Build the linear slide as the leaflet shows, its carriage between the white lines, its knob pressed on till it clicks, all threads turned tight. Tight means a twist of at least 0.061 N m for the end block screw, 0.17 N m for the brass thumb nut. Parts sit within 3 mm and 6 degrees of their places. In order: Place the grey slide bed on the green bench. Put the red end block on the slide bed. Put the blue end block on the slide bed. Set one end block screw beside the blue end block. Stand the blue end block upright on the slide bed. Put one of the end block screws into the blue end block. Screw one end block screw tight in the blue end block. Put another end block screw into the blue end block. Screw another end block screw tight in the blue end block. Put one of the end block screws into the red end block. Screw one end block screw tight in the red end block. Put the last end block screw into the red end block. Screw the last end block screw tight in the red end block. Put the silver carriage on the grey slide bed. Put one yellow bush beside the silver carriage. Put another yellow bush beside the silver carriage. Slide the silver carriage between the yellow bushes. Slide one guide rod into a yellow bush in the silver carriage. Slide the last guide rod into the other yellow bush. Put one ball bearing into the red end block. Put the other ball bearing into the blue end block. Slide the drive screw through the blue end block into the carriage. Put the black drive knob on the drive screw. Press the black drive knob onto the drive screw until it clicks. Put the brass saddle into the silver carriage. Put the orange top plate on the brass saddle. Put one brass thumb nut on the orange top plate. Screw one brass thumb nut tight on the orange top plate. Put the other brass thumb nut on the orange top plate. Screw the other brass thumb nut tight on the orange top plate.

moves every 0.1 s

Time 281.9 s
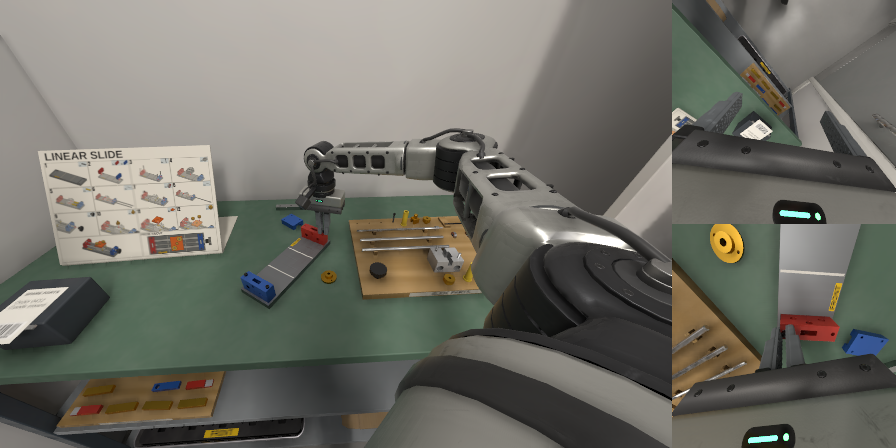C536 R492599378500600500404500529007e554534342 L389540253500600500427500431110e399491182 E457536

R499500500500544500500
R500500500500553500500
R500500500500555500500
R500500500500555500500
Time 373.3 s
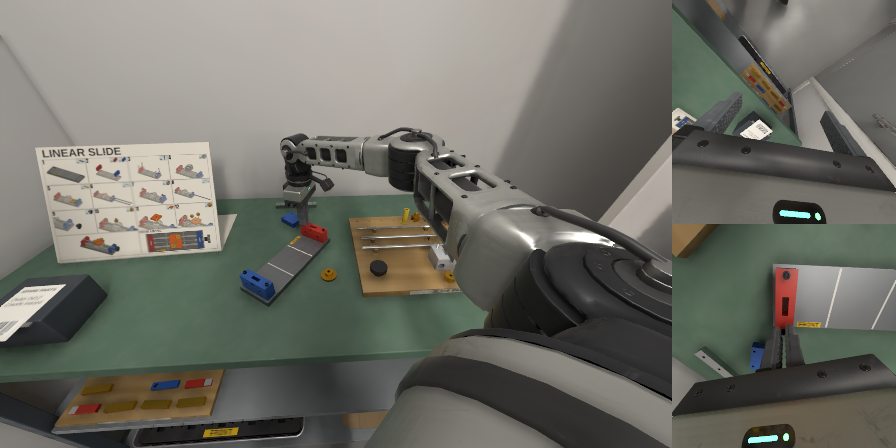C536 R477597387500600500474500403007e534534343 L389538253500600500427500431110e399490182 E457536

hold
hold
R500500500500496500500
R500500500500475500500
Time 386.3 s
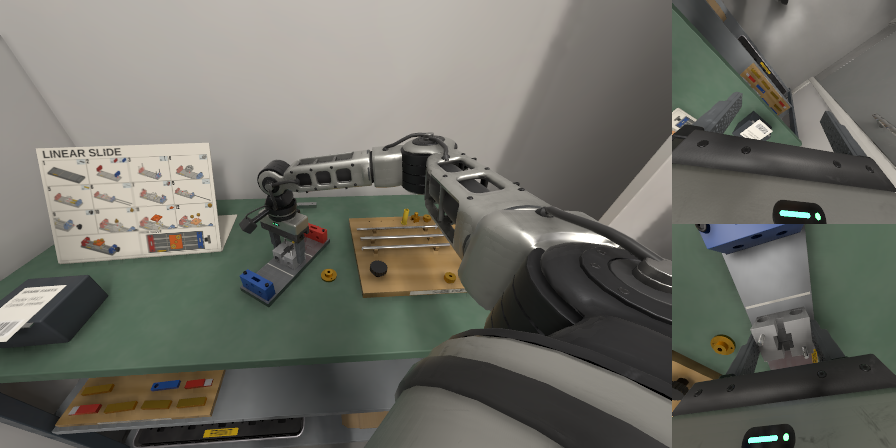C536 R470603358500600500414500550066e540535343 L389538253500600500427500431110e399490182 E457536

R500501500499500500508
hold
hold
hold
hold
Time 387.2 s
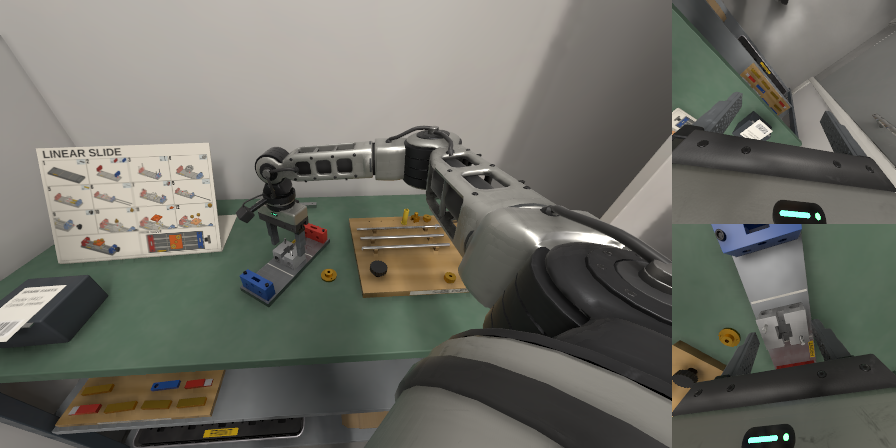C536 R470595358500600499414500550074e540533343 L389538253500600500427500431110e399490182 E457536

R511473498500504504500
R522472497499507507500
R535477496498510510500
R544486495498511511462
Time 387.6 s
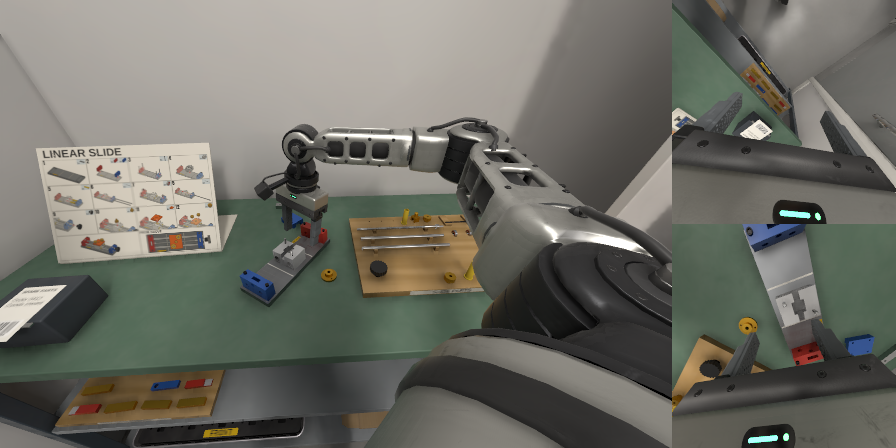C536 R482585357488599499421491560074e556530342 L389538253500600500427500431110e399490182 E457536

R547492494497511512500
R548494494497510512500
R548496494496510511500
R549498494496511511500
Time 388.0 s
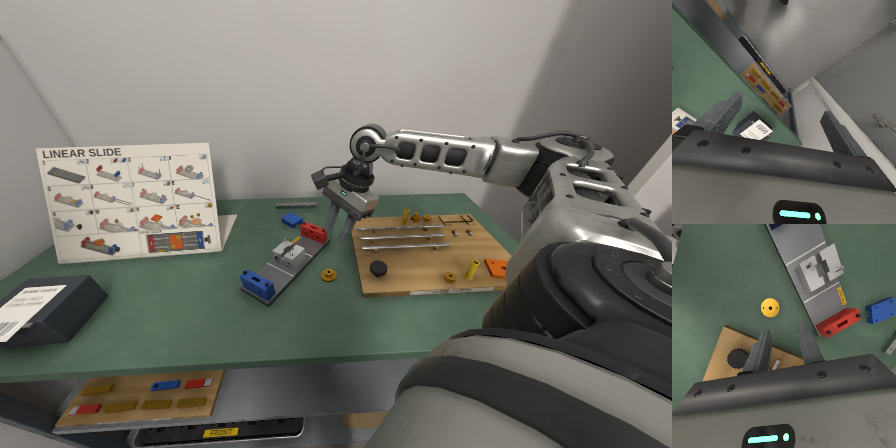C536 R503582354470595497434481573036e583533330 L389538253500600500427500431110e399490182 E457536

R549499494495511511500
R549499494495510511500
R549500494494509511500e536507450
R549500494494509511500e530508451
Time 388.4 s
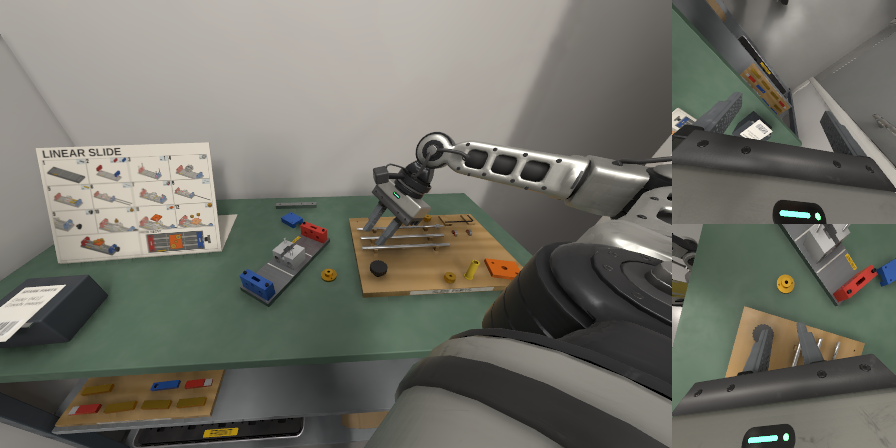C536 R525582351453588496450477583036e603534309 L389538253500600500427500431110e399490182 E457536

R548500494494510511500e523509453
R549501494493510511500e518508455
R549501494492509511500e513508460
R549501494492508511500e509510464
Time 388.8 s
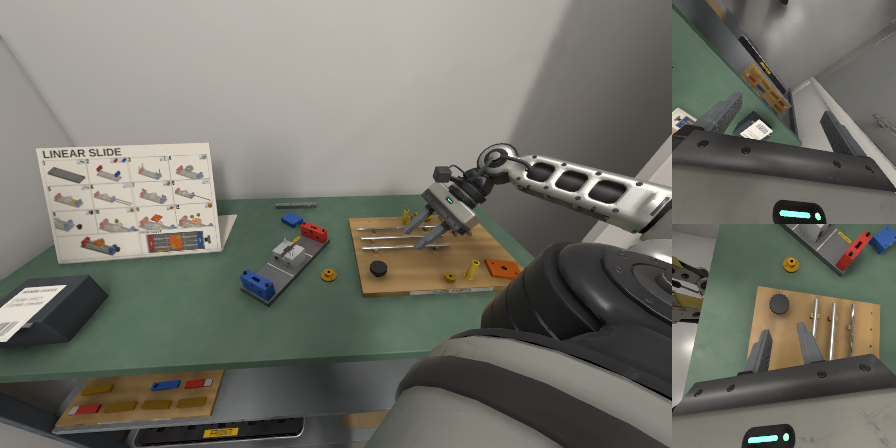C536 R546582349438578495467479592036e612538289 L389538253500600500427500431110e399490182 E457536

R549501494492508511500e506509469
R549502494492508511500e503508478
R549502494491508510500e502507482
R549502494491507510500e500508490
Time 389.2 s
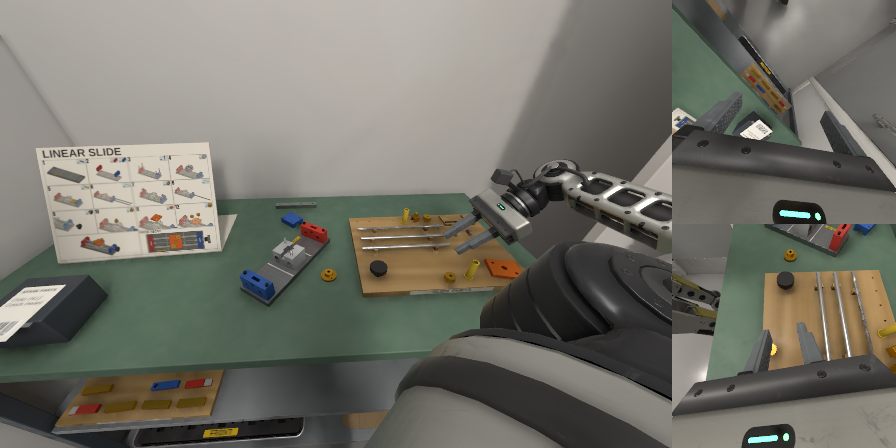C536 R568582346425566495481487597036e614542278 L389538253500600500427500431110e399490182 E457536

R549503494491507511500e500505497
R548504495491506511500e499503504
R544506495491506510500e498506508
R536507496492505508500
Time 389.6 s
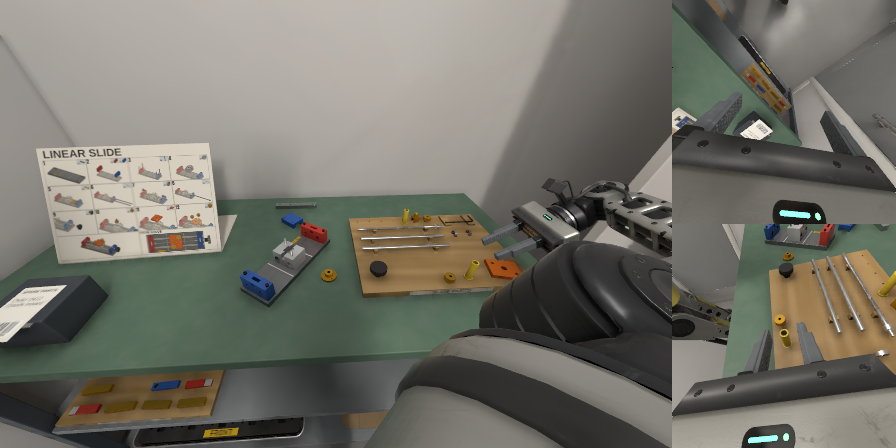C536 R588585344415552495492497600036e613545278 L389538253500600500427500431110e399491182 E457536

R521505497495502504500
R506502499498500501500
hold
hold
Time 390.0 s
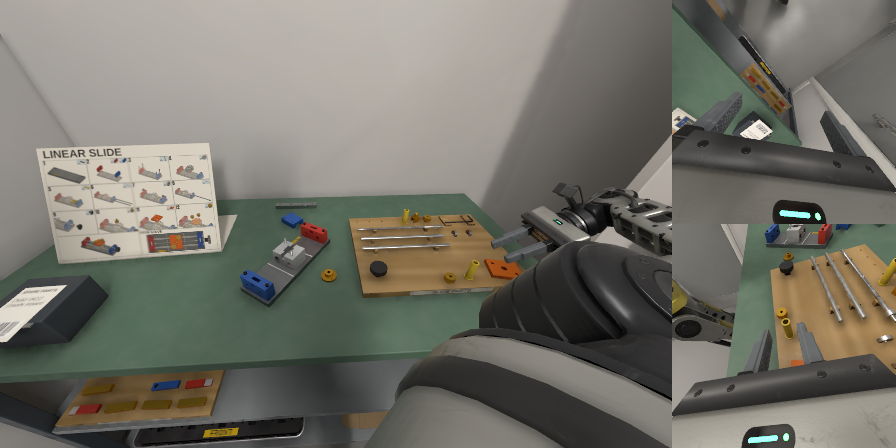C536 R592586343413550494493500600036e613546280 L389538253500600500427500431110e399491182 E457536

R495509501
R490518500
R488521500
R489520500
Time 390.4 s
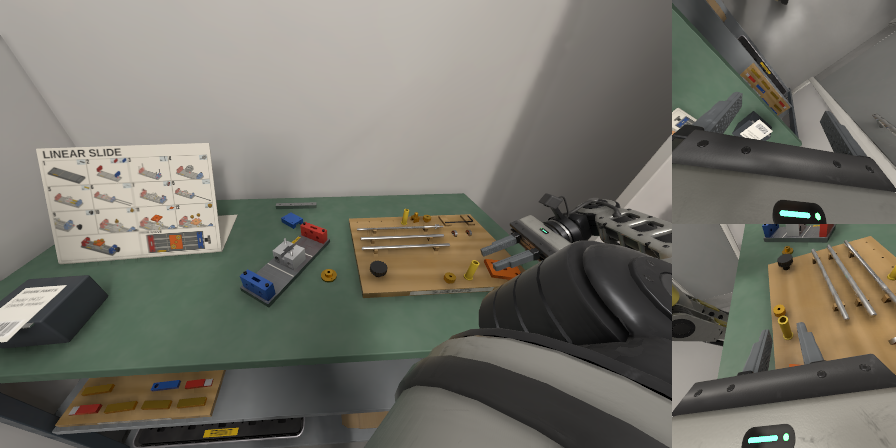C536 R587593343413550494493500600036e612548280 L389538253500600500427500431110e399491182 E457536

R490519499
R490517499
R491516500
R492515500
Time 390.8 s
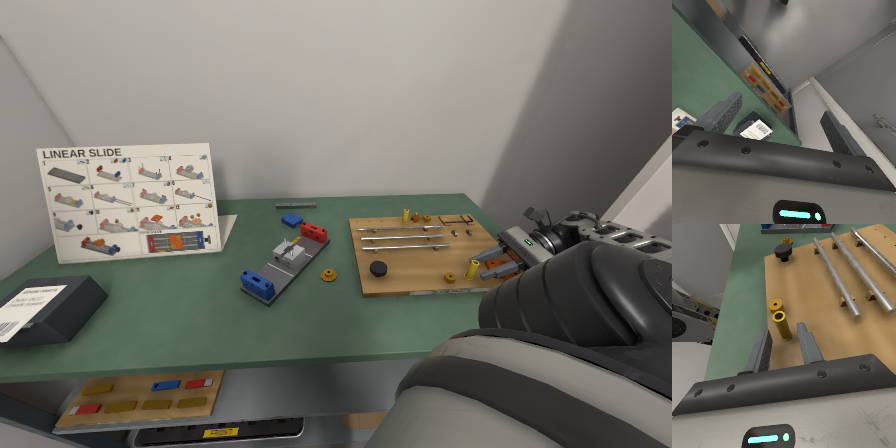C536 R583600343414550494493500600036e612551280 L389538253500600500427500431110e399491182 E457536

R494512499
R495508499
R497504500
hold
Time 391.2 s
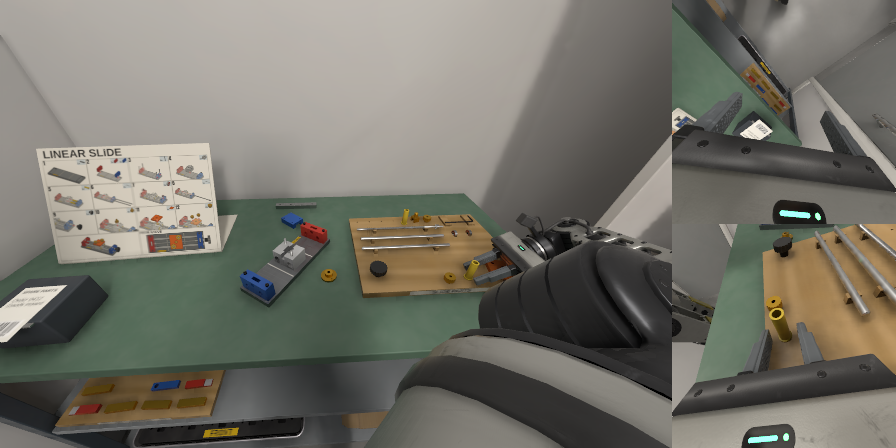C536 R581603343414550494493500600036e611552280 L389538253500600500427500431110e399491182 E457536

hold
R500500500500500500464
hold
hold
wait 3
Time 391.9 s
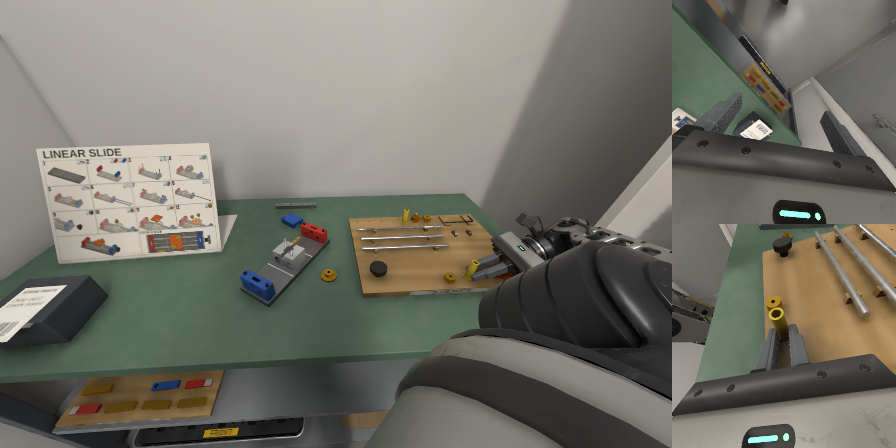C536 R581603343414550494493500600015e611552280 L389538253500600500427500431110e399491182 E457536

hold
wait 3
R497487500496501498500
R490475499491504496500
R476470499484506493500
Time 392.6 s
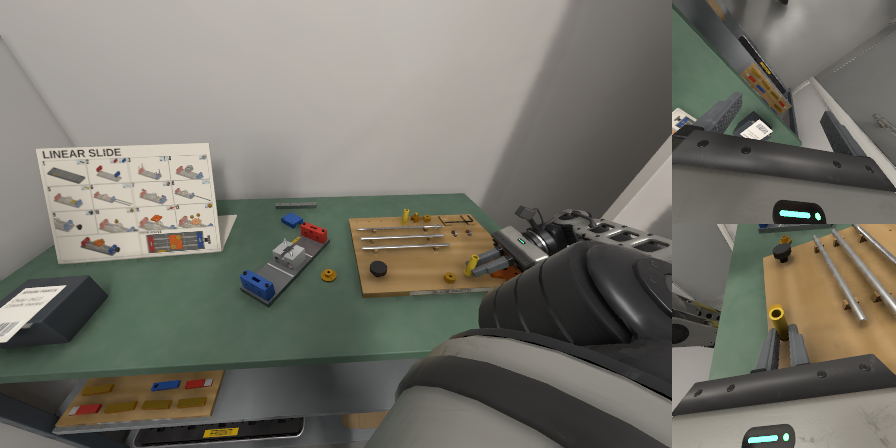C536 R579598343415552493496507600015e613548279 L389538253500600500427500431110e399491182 E457536

R464471498479509492500e504478497
R457475499477510491500
R454478499478511490500
R452480498478512489500
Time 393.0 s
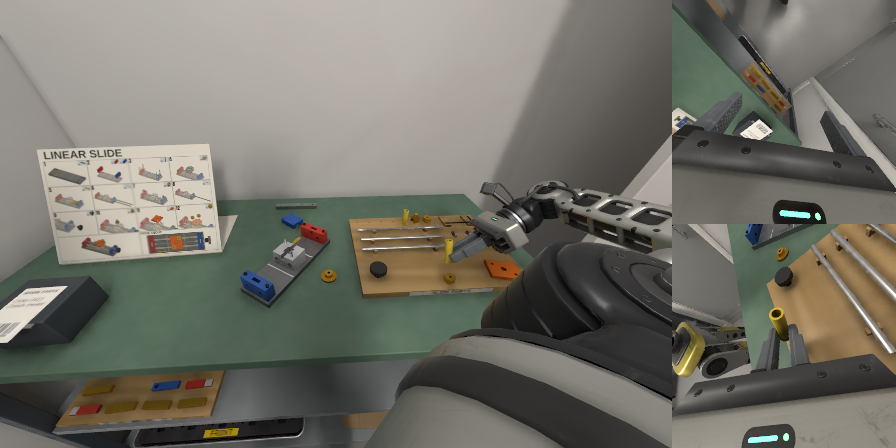C536 R562587342422561486513538592015e614538280 L389539253500600500427500431110e399491182 E457536

R451482498478512489500
R451484499479513489500
R451485499480513489500e493487526
R451486498480514488500e490493531
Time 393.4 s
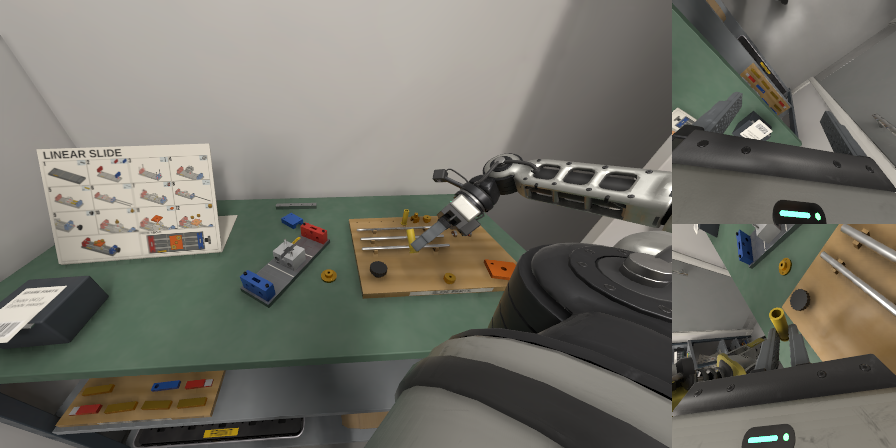C536 R540580341430569480537559571015e612529290 L389539253500600500427500431110e399491182 E457536

R450488499480514487500
R450489499481515487500
R450491499482515486500
R450492499483516486500
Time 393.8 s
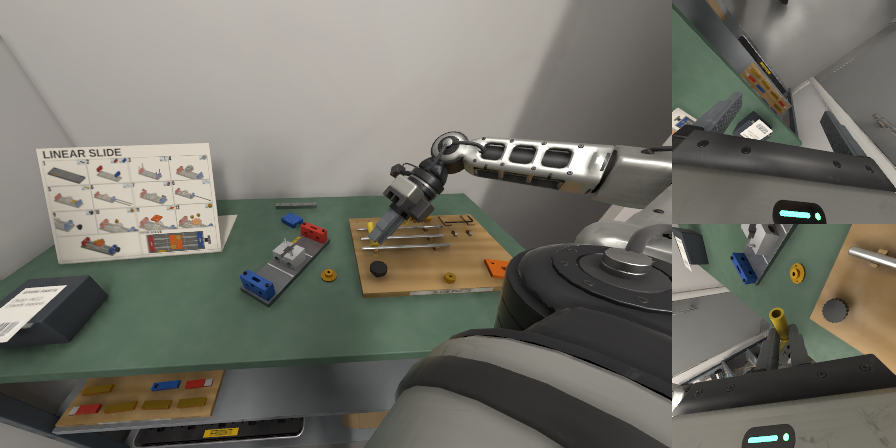C536 R518575341440575473563565543015e604528307 L389538253500600500427500431110e399491182 E457536

R449493499483517486500
R449495499484517485500
R449498499485516484500
R449502499485517484500
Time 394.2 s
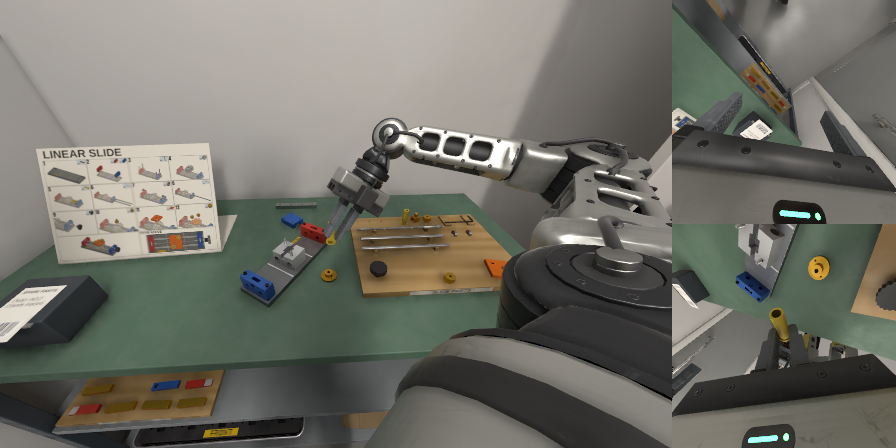C536 R496573340451581467583554510015e587534327 L389538253500600500427500431110e399491182 E457536

R449506499486518484500
R451513499487518484500
R454521499488518483500e447506522
R462532499489518483500e453507515
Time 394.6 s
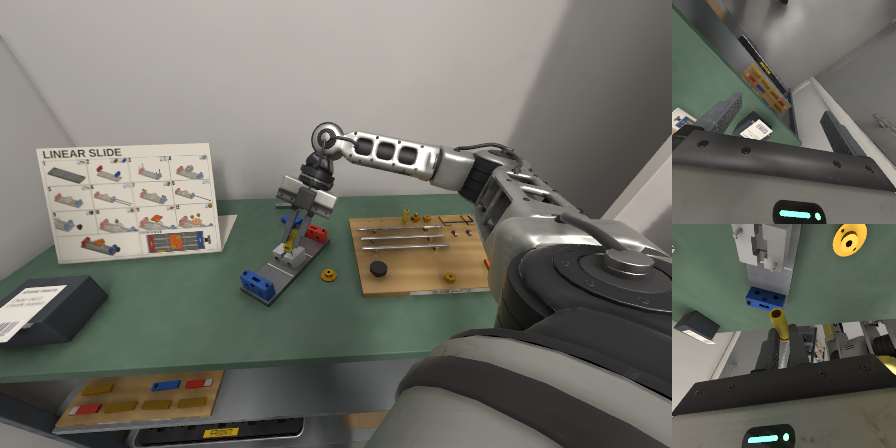C536 R474578339463584461593530477015e563539340 L389538253500600500427500431110e399490182 E457536

R471540499490518483500
R483545499491517484500
R492543500492515485500
R497526500496509491500
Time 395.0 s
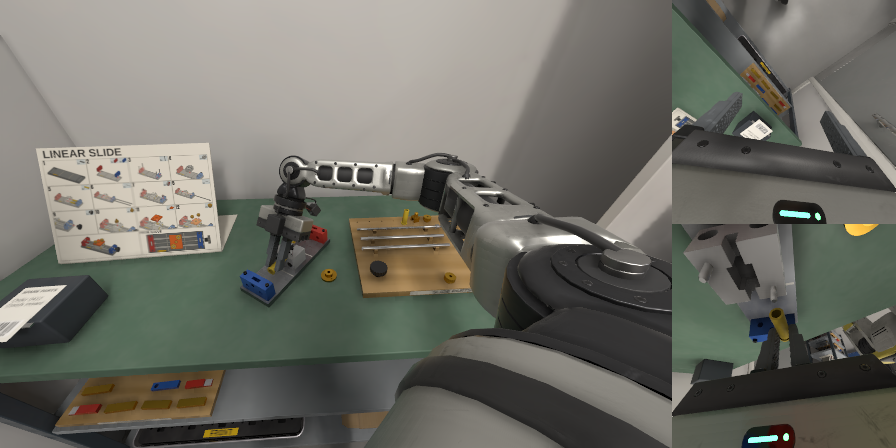C536 R465596339474587457588502452015e549545342 L389538253500600500427500431110e399490182 E457536

R499509499499503497500
hold
hold
hold
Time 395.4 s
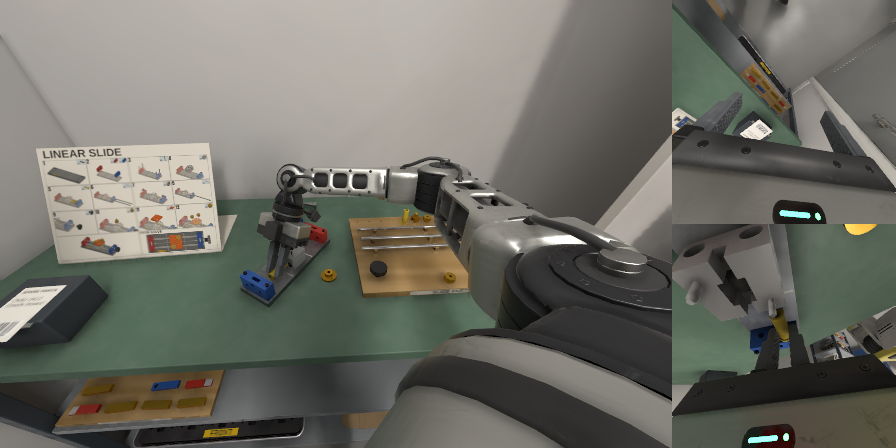C536 R465599339475587457586500450015e548546342 L389538253500600500427500431110e399490182 E457536

R501502501
R501504501
R500505500
R500506500
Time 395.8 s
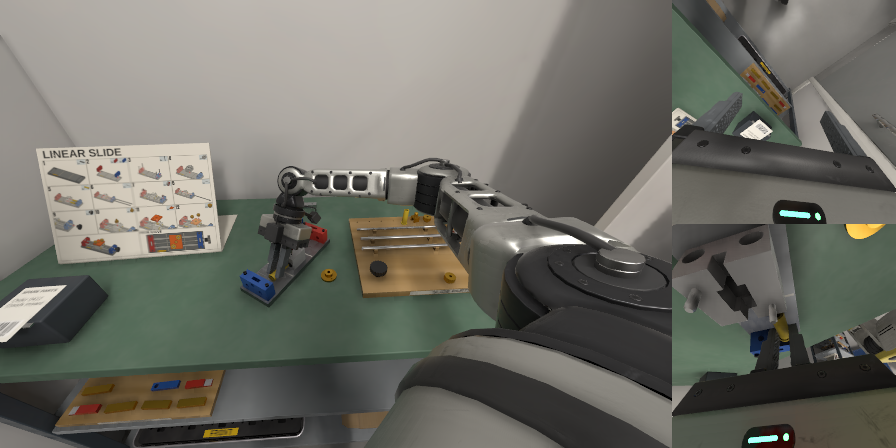C536 R465600339475587457586500450015e548546342 L389538253500600500427500431110e399491182 E457536

R500506500
R501505501500500501500
R501505501
R501504502
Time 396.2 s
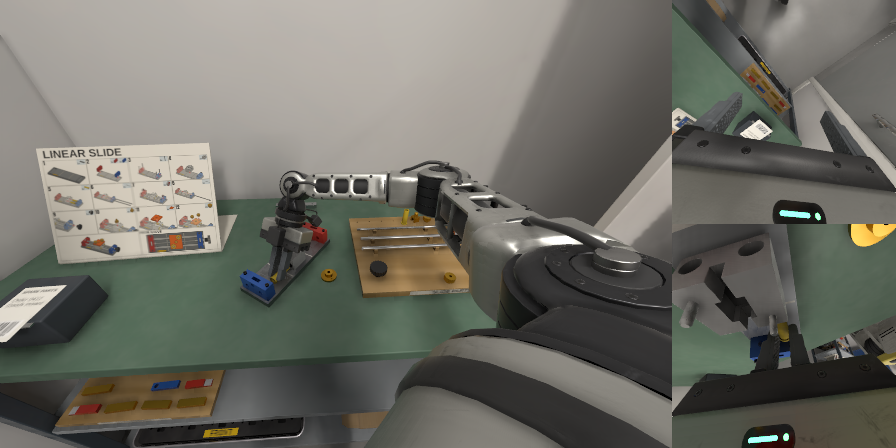C536 R466603339475587457586500450015e548547342 L389538253500600500427500431110e399491182 E457536

R502503503
R502502504
R502500504
R502500503
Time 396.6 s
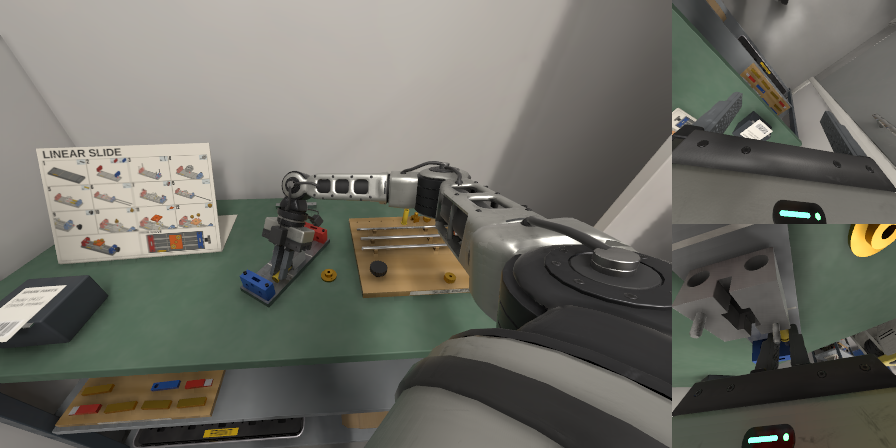C536 R466603341475587457587501450015e548547342 L389538253500600500427500431110e399490182 E457536

R502500503
R502500503
R502500503
R502500503
